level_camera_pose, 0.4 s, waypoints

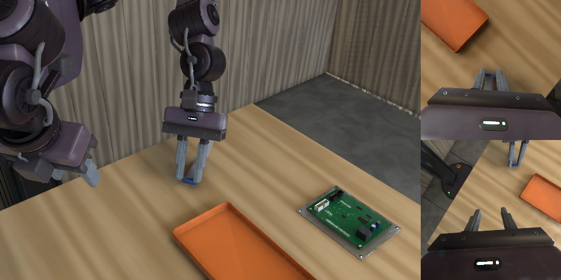R -192 412 489, 11 89 44, 96 1 -26, 46. L -41 545 647, -13 88 -47, -96 0 27, 24. Camera 570, 0 58 81, 100 0 0
R452603372511589544596501474046 L490636412487588453404500527024

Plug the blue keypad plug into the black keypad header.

L490634412487588454404500527000
